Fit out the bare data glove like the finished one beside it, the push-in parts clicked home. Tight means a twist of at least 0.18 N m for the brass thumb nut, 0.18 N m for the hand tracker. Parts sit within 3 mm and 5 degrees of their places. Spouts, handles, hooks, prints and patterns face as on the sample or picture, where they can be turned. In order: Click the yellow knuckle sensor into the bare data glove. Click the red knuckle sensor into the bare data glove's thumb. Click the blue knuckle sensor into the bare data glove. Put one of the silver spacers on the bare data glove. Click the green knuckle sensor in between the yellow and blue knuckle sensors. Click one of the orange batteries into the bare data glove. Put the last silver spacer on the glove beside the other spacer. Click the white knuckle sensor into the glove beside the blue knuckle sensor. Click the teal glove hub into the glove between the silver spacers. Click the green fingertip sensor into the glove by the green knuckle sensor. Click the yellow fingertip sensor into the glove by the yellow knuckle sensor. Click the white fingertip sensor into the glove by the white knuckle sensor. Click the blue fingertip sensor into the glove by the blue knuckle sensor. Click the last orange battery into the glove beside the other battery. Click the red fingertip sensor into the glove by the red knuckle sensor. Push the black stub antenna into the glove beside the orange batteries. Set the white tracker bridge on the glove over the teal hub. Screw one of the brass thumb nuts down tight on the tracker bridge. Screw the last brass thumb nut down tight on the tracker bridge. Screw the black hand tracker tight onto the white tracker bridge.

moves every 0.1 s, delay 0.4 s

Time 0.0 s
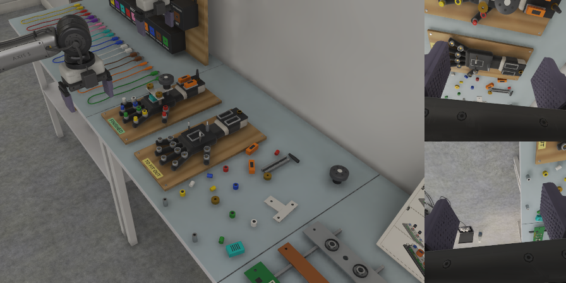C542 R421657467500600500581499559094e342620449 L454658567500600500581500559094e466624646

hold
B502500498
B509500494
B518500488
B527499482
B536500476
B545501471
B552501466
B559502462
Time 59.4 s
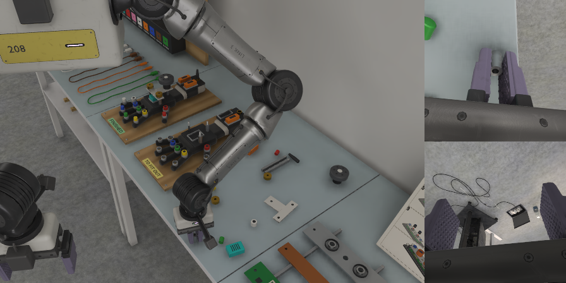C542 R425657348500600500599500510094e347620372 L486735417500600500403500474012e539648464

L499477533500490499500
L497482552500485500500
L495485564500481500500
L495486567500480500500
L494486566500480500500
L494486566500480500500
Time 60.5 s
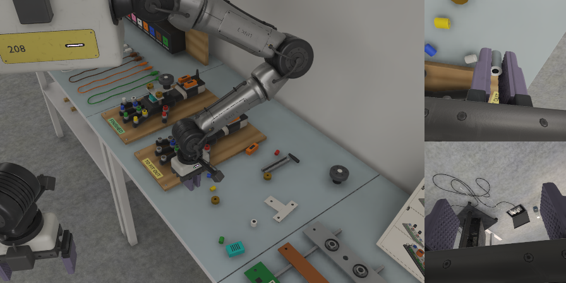C542 R425657348501600500599499510094e347620372 L483720460500600500424500435012e549632489

L495486566500480500500
L495488564500481500500
L496490560500482500500
L496496547500485500500
L497502533500490500500
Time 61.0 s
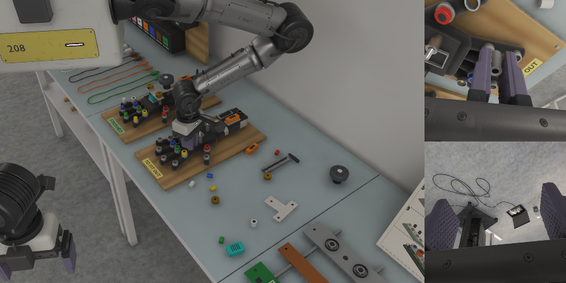C542 R425657348501600500599499510094e347620372 L481713494500600500452500412012e549621504

L498504516500495500500
L500502505
hold
hold
hold
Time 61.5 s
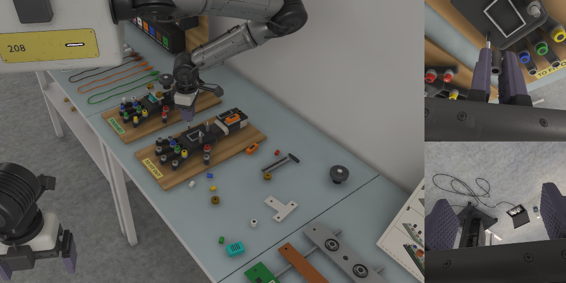C542 R425657348500600500599500510094e347620372 L479710518500600500475500403012e547618513

hold
hold
L500501499
hold
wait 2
L500502500
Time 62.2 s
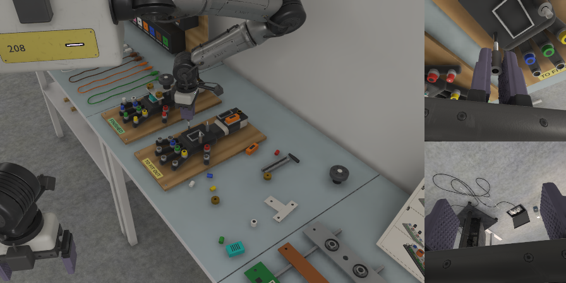C542 R425657348500600500599500510094e347620372 L480711518500600500476500403012e547618513

L500505500
L500507500
L500508500
L500509500
L500510500
L500509500
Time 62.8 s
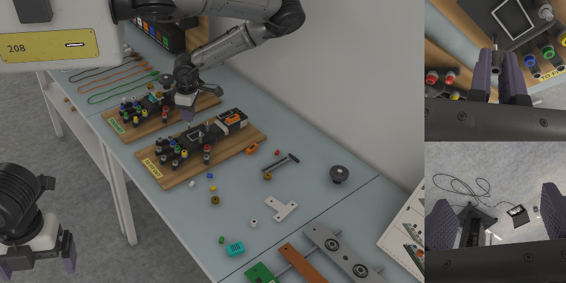C542 R425657348500600500599500510094e347620372 L480713518500600500476500403012e546619513

L500508500
hold
L500502500
hold
hold
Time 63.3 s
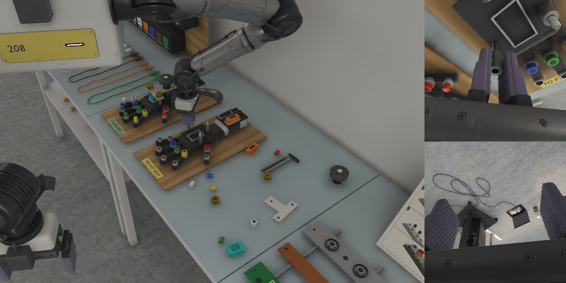C542 R425657348500600500599500510094e347620372 L480717518500600500476500403012e544621514

L500505500
L500511500
L500514500
L500513500
L500508500
hold
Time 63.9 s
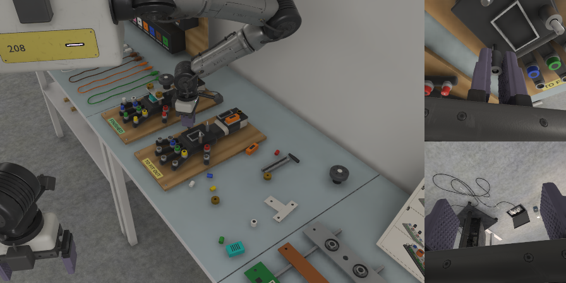C542 R425657348500600500599500510094e347620372 L480719518500600500476500403012e544622514

hold
L500501500500500500510
L500501500500500500508
hold
hold
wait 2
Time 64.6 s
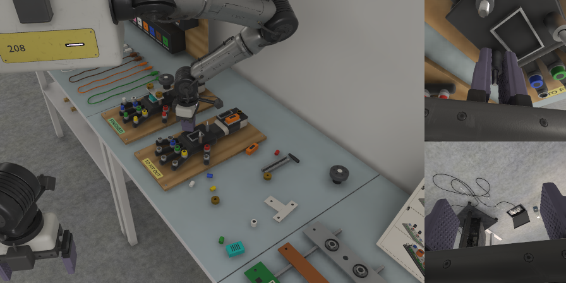C542 R425657348500600500599500510094e347620372 L480723518500600500476500403012e542625515

hold
hold
L500488500
L502476498
L508469486500499500500
L516473471500498500510
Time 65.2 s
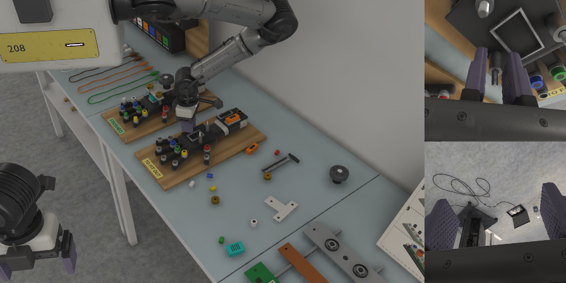C542 R425657348500600500599500510094e347620372 L480723518500600500476500403020e542625515

L524485456500498500500
L530497447500497500500
L532504442500497500500
L532505441500497500500
L532506441500497500500
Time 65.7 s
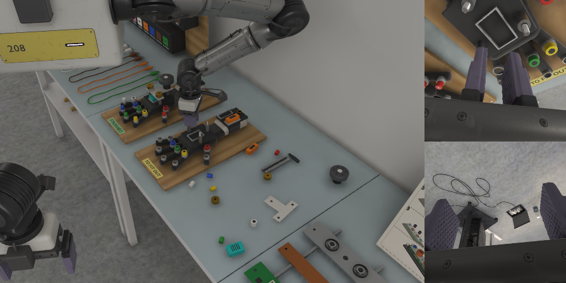C542 R425657348500600500599500510094e347620372 L485712508500600500478500402020e550616506

L532506442500497500500
L532505442500497500500
L532505443500497500500
L532505442499497500500
L532505442499497500500
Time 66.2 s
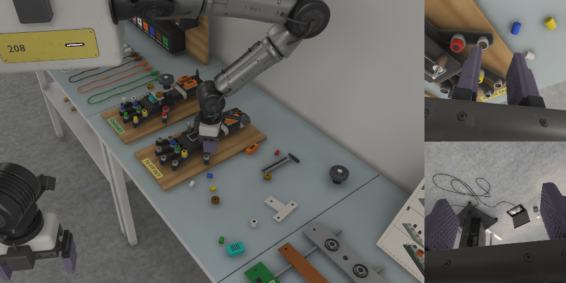C542 R425657348500600500599500510094e347620372 L501714478500600501483501401030e557609491

L532505442500497500500
L532507443500497500500
L529515448500497500500
L524523456
L514528472500499500500
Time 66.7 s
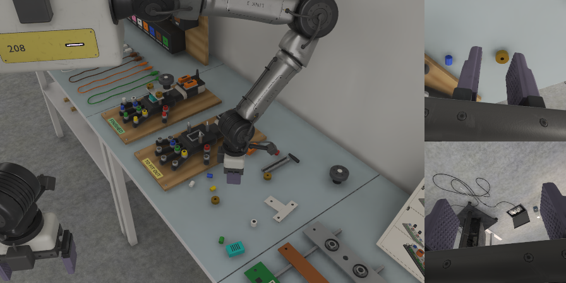C542 R425657348500600500599500510094e347620372 L517717448500600500488500401030e558609483

L507526487
L502517498
hold
hold
hold
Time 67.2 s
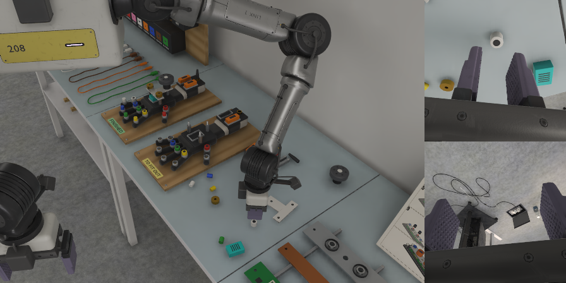C542 R425657348500600500599500510094e347620372 L527727429499600500491500400030e554623480

hold
hold
L500500501
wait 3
L500507500
L500514500
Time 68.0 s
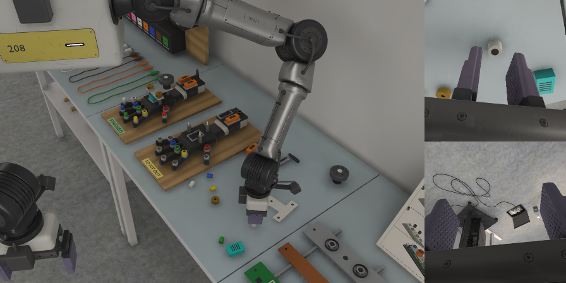C542 R425657348500600500599500510094e347620372 L527729430500600500491500400030e553624480

L499518500
L499516500
L500510500
hold
L500500500
L500499500500500500469
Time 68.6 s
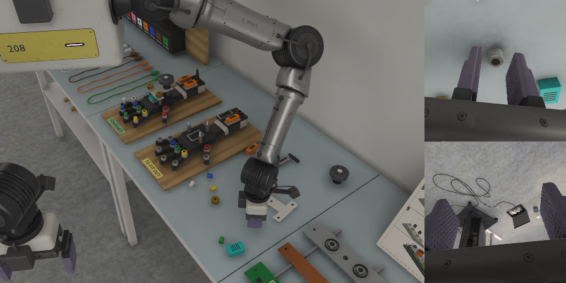C542 R425657348500600500599500510094e347620372 L527735430500600500491500400030e551629480

hold
L500500500
hold
hold
hold
hold
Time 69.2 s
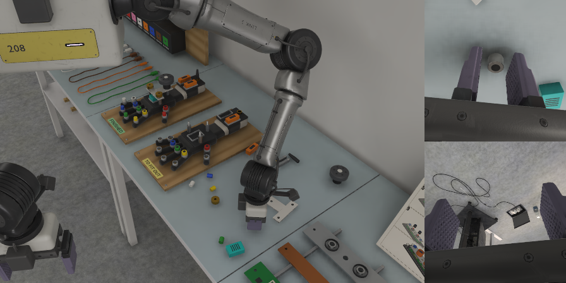C542 R425657348500600500599500510094e347620372 L527736430500600500491500400022e551630480

hold
L499489502
L496478506500499500500
L486474519500497500500
L475478533500496500500
L464486545500495500500
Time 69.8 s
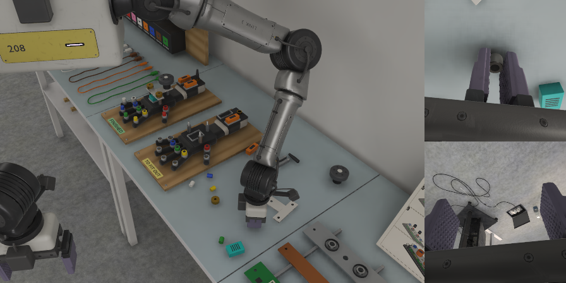C542 R425657348500600500599500510094e347620372 L527735430500600500491500400015e551629480

L461491549500495500500
L460494550501495500500
L461495550501495500500
L461495550500494501500
L461495551500494501500
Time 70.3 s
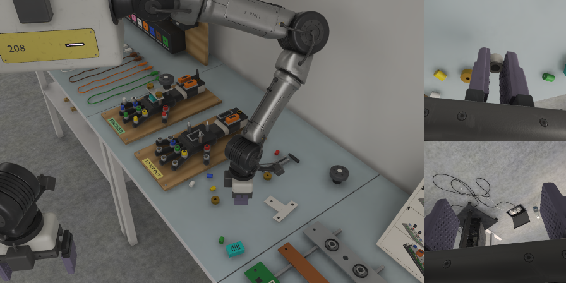C542 R425657348501600500599499510094e347620372 L514725447500600500498500400015e555619486

L461494551500494500500
L460495550500495500500
L460495550500495500500
L461495550500495500500
L461494550500494500500
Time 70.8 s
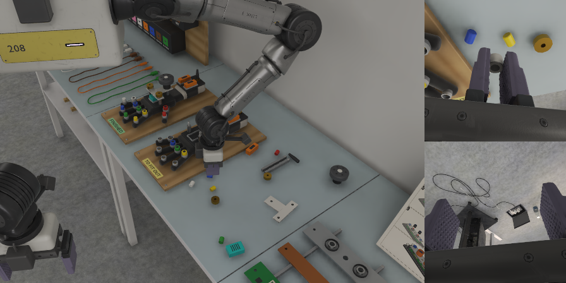C542 R425657348501600500599499510094e347620372 L495722473500600500508500400015e551622497

L461495550500494500500
L462498548501495500500
L466503544500496500500
L476511531500497500500
L487516518500498500500
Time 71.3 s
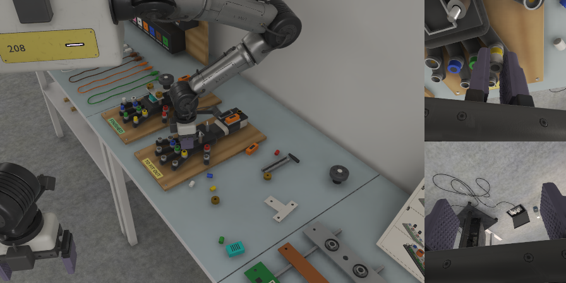C542 R425657348501600500599499510094e347620372 L477719496500600500517500401015e544627511

L496512506
L499505501
hold
hold
L500502500
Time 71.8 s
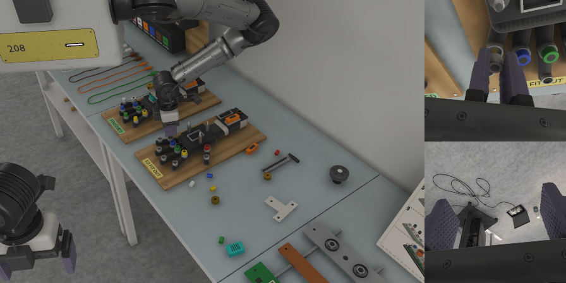C542 R425657348500600500599500510094e347620372 L464724512500600500523500403015e531632526

L500505500
L500507500
L500507500
L500508499
L500511500
L500513500
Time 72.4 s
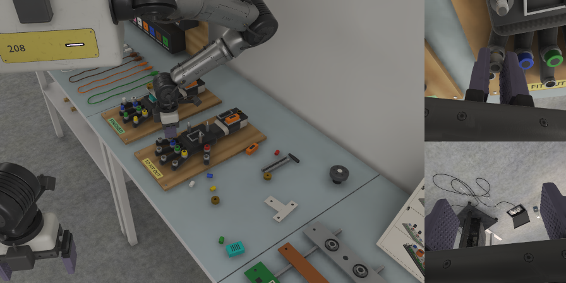C542 R425657348500600500599500510094e347620372 L464725512500600500522500403015e530633526

L500513500
L500513500
hold
L500506500
L500501500
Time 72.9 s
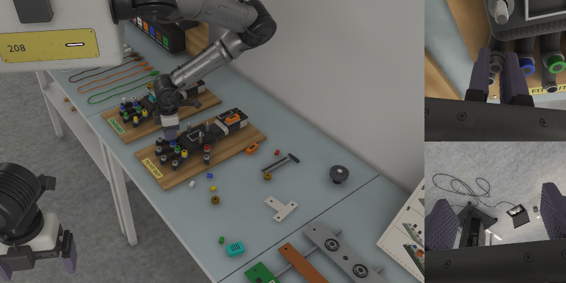C542 R425657348501600500599499510094e347620372 L464727512500600500523500403015e529634526

L500500500
hold
hold
hold
hold
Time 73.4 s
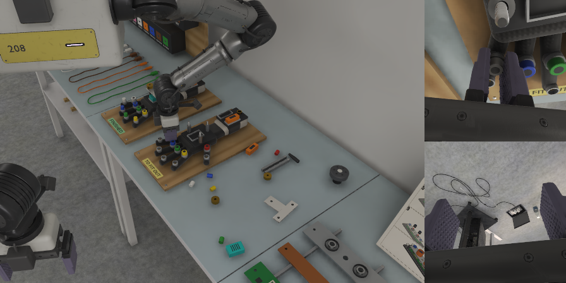C542 R425657348500600500599500510094e347620372 L464728512500600500522500403015e529634526

L500499500
hold
hold
hold
L500499500500500500510
L500499500500500500509
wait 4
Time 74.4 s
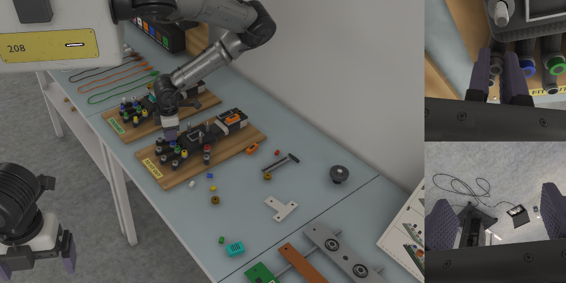C542 R425657348500600500599500510094e347620372 L464728512500600500523500403015e529634526

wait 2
L502490496500501500500
L506482489500504500500
L515484470500512500500
L524493451500519500534
L528499440500523500500
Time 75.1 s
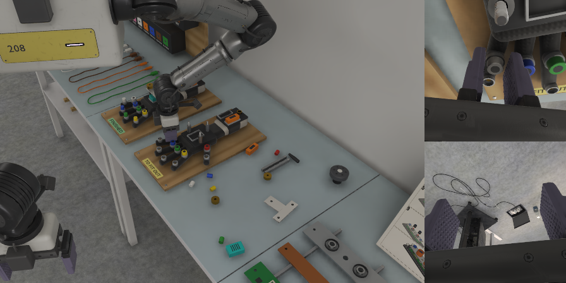C542 R425657348500600500599500510094e347620372 L464728512500600500522500403024e529634526

L529500439500525500500
L529500439500525500500
L530500438500525500500
L530500438500525500500
L530500438500525500500
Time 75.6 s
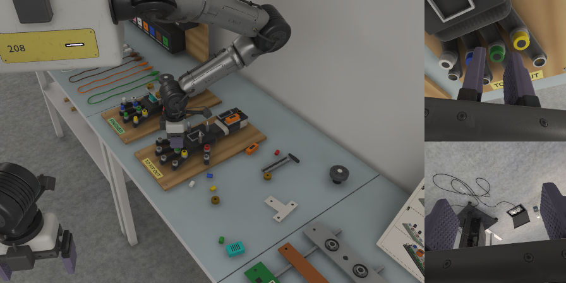C542 R425657348500600500599500510094e347620372 L474722492500600500495500400030e542632508

L530500439500525500500
L530500438500525500500
L530501439500525500500
L530501439500525500500
L529500439500525500500
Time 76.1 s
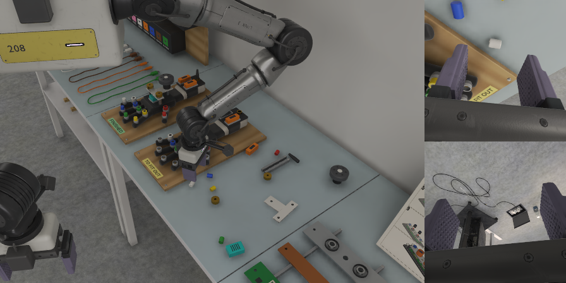C542 R425657348500600500599500510094e347620372 L487722464500600500456501410058e549630492

L529500439500525500500
L528503440500524500500
L526507445500522500500
L518514461499516500500
L511519479499510500500
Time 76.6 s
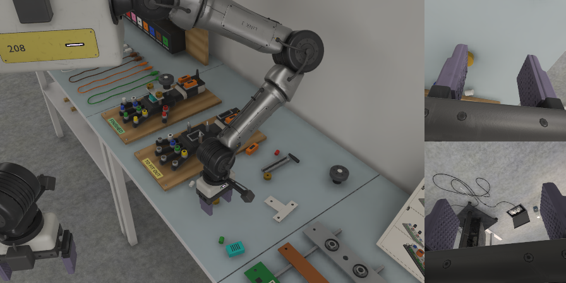C542 R425657348500600500599500510094e347620372 L502722432500600501422501437058e552629476

L504515493
hold
L500500500500500500500
hold
hold
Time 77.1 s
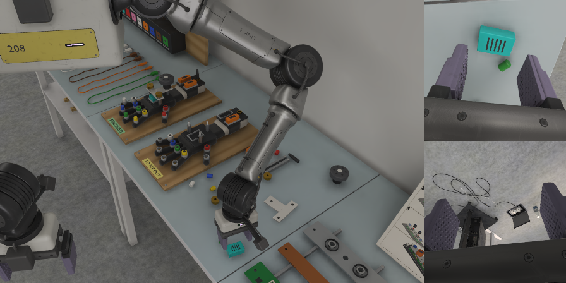C542 R425657348500600500599500510094e347620372 L513727408500600500406500465058e549634465

L500507501
L500514501
L499518501
L498516501
L499510501
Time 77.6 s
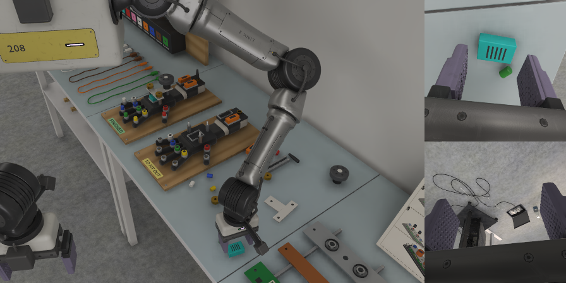C542 R425657348500600500599500510094e347620372 L513730408500600500406500466058e548635464

hold
hold
L500500500500501500460
L500500500500501500460
L500500500500500500460
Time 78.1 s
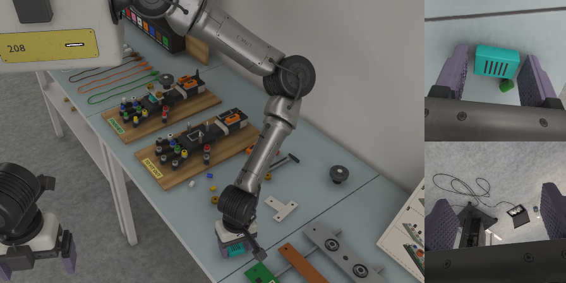C542 R425657348500600500599500510094e347620372 L513736409500600500406500466058e545639464

L500500500500500500460
L500500500500500500460
L500500500500500500490
L500500500500500500490
L500500500500500500490
hold
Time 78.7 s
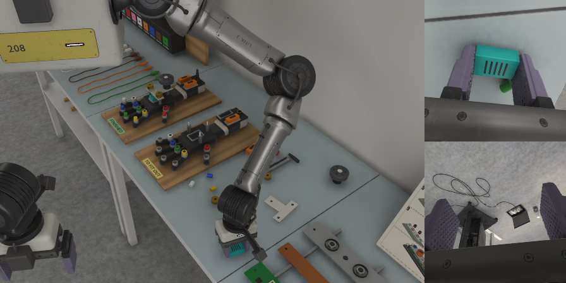C542 R425657348500600500599500510094e347620372 L513736409500600500406500467043e545639464

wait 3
L500487501
L499474504
L496463518500498500500
L491461534500497500500
L486466550500496500500
L484475559500496500500
L482481563501495500500
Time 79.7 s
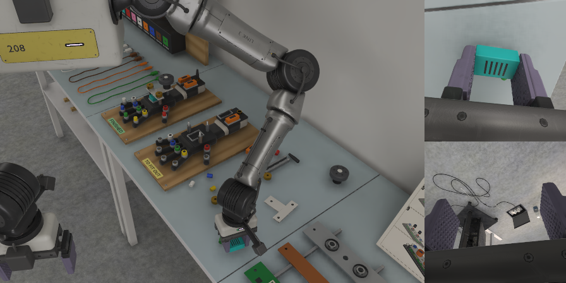C542 R425657348501600500599499510094e347620372 L512727411500600500406500466042e549633466

L482482564501495501500
L482482564500495501500
L483482564500495500500
L482482563500495500500
L482482563501496500500
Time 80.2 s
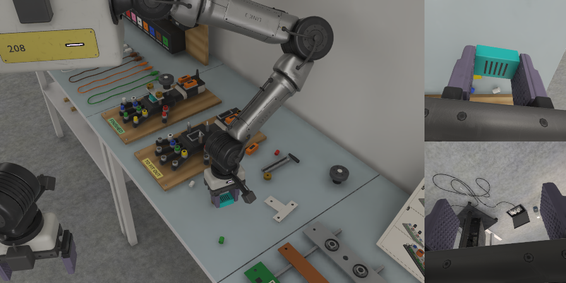C542 R425657348501600500599499510094e347620372 L505715437501600500409501460042e555620476

L482482563501496500500
L482482563500495500500
L482484563500495500500
L482489564500495500500
L483502562500495500500
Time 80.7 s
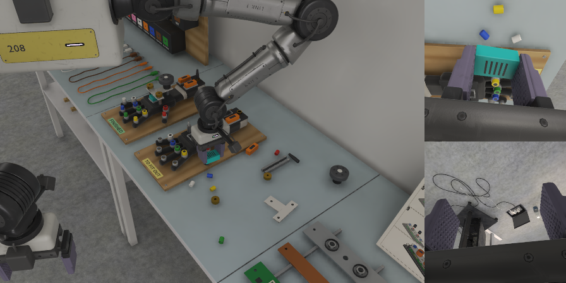C542 R425657348501600500599499510094e347620372 L496704473500600500412500452042e558607485

L484518558500496501500
L487537544500497501500
L491548529500498500500
L496545513
L499534504
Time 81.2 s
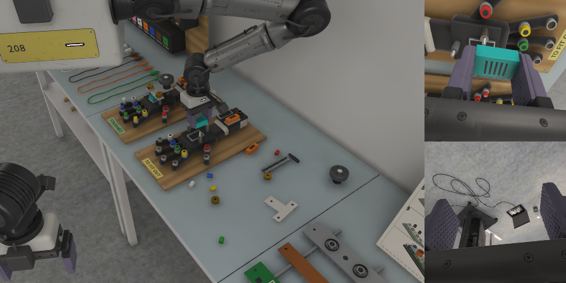C542 R425657348501600500599499510094e347620372 L488703504500600500417500444042e555611495

L501518500
hold
L500500500
hold
L500500500
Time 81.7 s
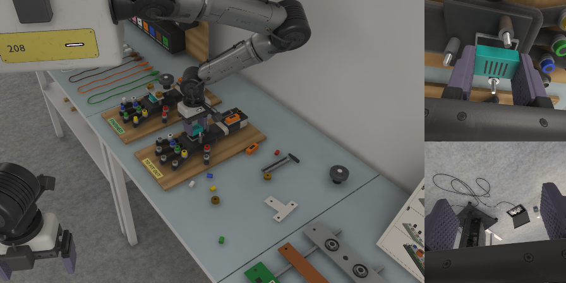C542 R425657348500600500599500510094e347620372 L485721512500600500418500443042e549624502

L500502500
L500505500
L500506500
L500506500
L500508500
L500510500
L500511500
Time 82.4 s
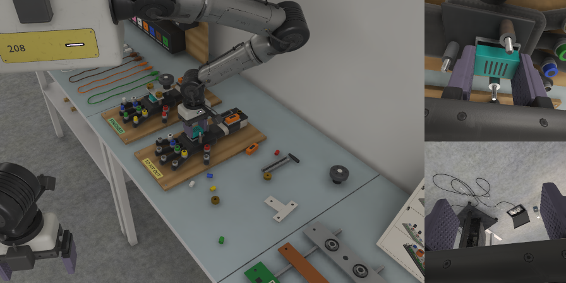C542 R425657348500600500599500510094e347620372 L485723512500600500418500443042e548625502

L500513500
hold
hold
L500508500
L500504500
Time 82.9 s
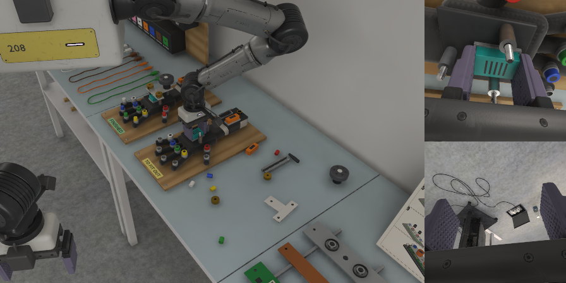C542 R425657348501600500599499510094e347620372 L485724512500600500418500443042e547626502

L500503500
hold
hold
hold
L500501500
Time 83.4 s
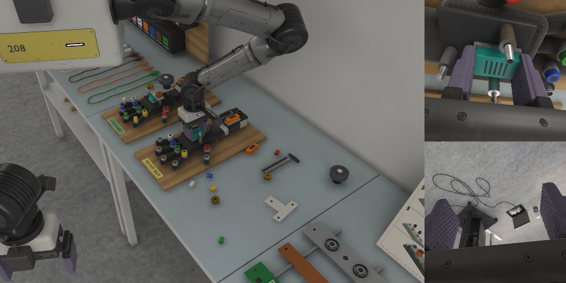C542 R425657348501600500599499510094e347620372 L485724512500600500418500443042e548626502

L500499500
hold
hold
hold
L500498500500500500510
L500498500500500500508
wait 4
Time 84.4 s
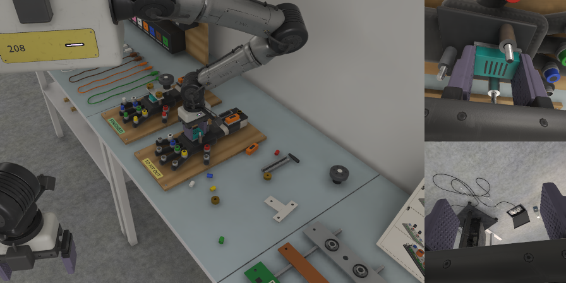C542 R425657348500600500599500510094e347620372 L485724512500600500418500443042e548626502

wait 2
L500488500
L501475497499501499500
L505465482496504497500
L509466464492509495500
L513481446487513493500
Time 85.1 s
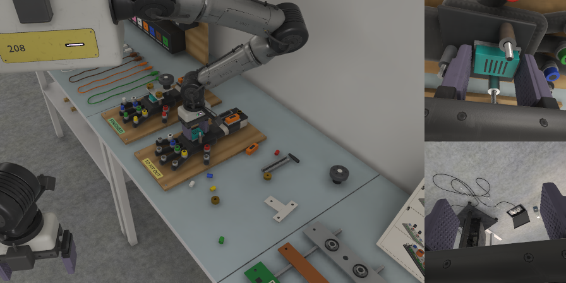C542 R425657348500600500599500510094e347620372 L485724512500600500418500443050e548625502

L515499435484516491476
L515510430482517491500
L514513430481517493500
L515514431481517494500
L515513431481517495500
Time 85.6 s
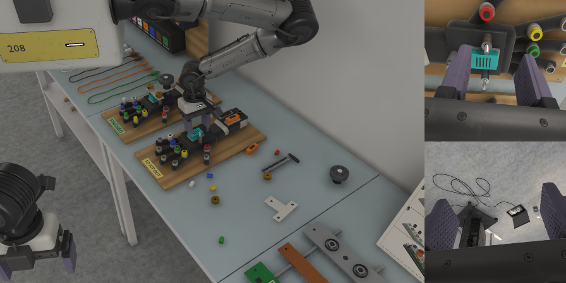C542 R425657348501600500599500510094e347620372 L488710500505599490412500452050e553618498

L514512431480517496500
L514512431480517497500
L513512432480517499500
L512512432480516500500
L512512435481516501500
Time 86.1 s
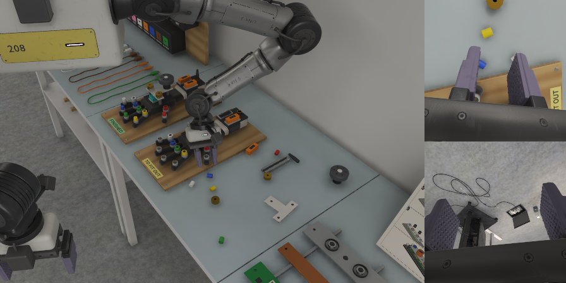C542 R425657348500600500599500510094e347620372 L496717461508588453401500483026e553622491

L511513440483515502500
L509514455487512502500
L505514471492508501500
L502510488496503501500
L501504496
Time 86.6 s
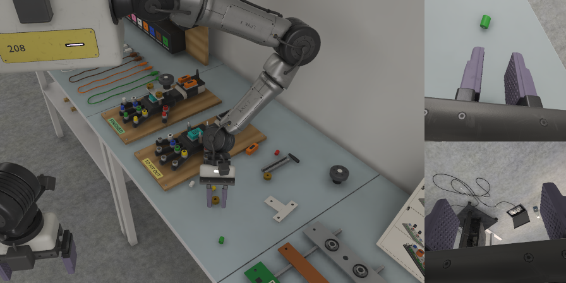C542 R425657348500600500599500510094e347620372 L502723426491566426401500512026e550630485

L500501500500500500500
hold
hold
L500505500
L500511500500501500500
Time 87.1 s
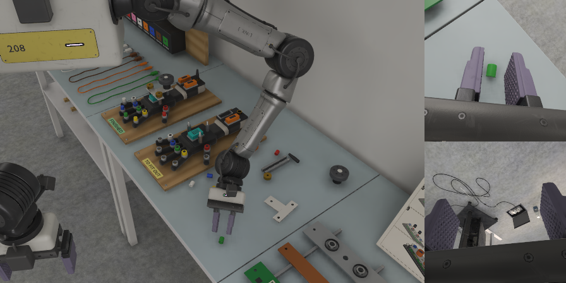C542 R425657348500600500599500510094e347620372 L504728415482558420402500522026e548635484

L499515500
L499514500500502500500
L500509500
hold
hold
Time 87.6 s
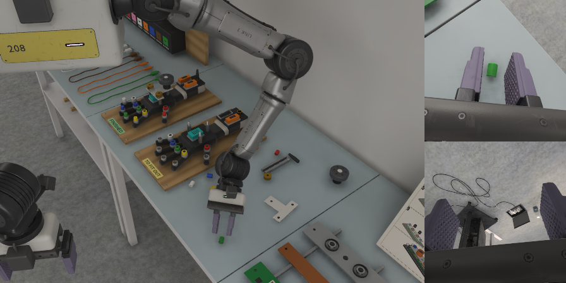C542 R425657348500600500599500510094e347620372 L504730415482558420403500522026e547636484

L499500500500500500473
hold
L500500500
hold
hold
hold
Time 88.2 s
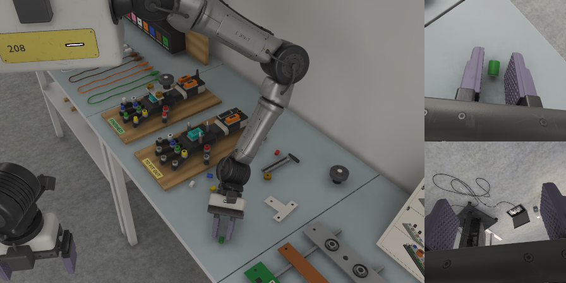C542 R425657348500600500599500510094e347620372 L504734415480558421403500524026e545639483

hold
hold
hold
hold
L497491504503499500500
